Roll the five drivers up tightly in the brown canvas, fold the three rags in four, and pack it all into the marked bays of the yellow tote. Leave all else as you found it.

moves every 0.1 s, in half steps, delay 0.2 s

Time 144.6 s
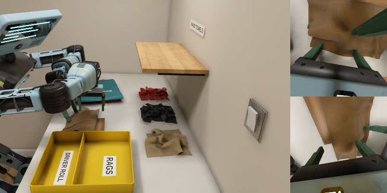C523 R441651546500600500401500490101e423601471 L415664550534594497492500400097e404603628

L490504499503490500500
L490506499502492501500
L492506501502492501497
L492504501504490501500
L490504499503490500500
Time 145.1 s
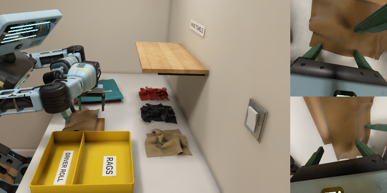C523 R441651546500600500401500490101e423601471 L413664550535594499500499400100e405603626

L490506499502492501500
L492506501502492501500
L493504499
L494504500503498500503
hold
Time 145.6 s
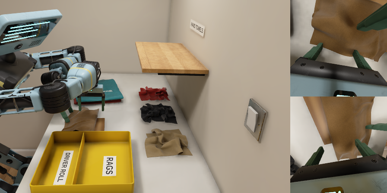C523 R441651546500600500401500490101e423601471 L411664550534594503509499400097e405603624

hold
L500504500503500503500
hold
hold
hold
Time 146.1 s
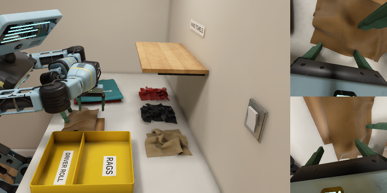C523 R441651546500600500401500490101e423601471 L411664550534594503511500401100e406603623

L500502497503500500490
L501498490503500500471
L503496481
L504496477500502500467
L505498476
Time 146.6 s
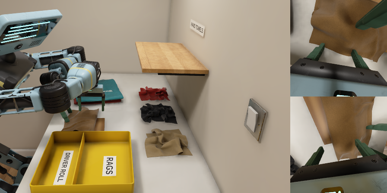C523 R441651546500600500401500490101e423601471 L411664548534594504511501401078e406603622

L507500477500500500493
L506504484
L502508494
hold
L499504502
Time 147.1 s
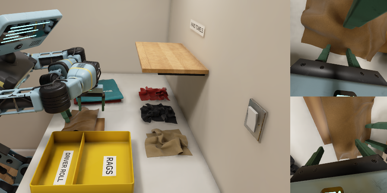C523 R441651545500600500401500490101e423601471 L412664543534594504510501401050e408603616

hold
hold
hold
L499506502
hold
hold
L500508500
hold
hold
hold
L499506502
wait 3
R497502500
R494506498
R491510498
